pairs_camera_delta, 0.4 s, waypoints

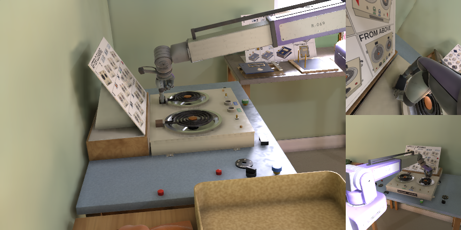R -44 -73 1667, 6 93 37, -4 -37 93, 16, tips 16 20 122, 15 70 123, 7 33 70, -8 29 64, -17 31 56. Base. Camera 662, -8 -92 -39

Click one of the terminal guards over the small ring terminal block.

position x=+0 y=-2 z=-1 rotation rx=+0.1 ry=+0.2 rz=-0.4 grip=-1 thumb thumb_x=+0 thumb_y=-1 thumb_z=+0 index index_x=+0 index_y=+1 index_z=+0 middle middle_x=+0 middle_y=+0 middle_z=+1 ring ring_x=+0 ring_y=+0 ring_z=-1 little little_x=+1 little_y=+0 little_z=+2 | base forward=+0 left=+0 turn_left=+0.0
